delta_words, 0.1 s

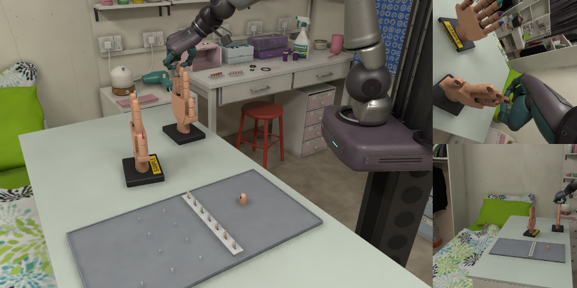R -124 303 1098, -24 87 43, -87 0 -49, 5, tips 18 32 106, 18 60 108, 7 44 65, -10 42 58, -21 41 53. Base. Camera 528, 0 46 89, 100 0 0

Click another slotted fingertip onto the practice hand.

R right 1 down 6 away 1 tipnear 1 cw 6 tipright 1 close 5t501514493i503484491m500500499r499501498l500501499
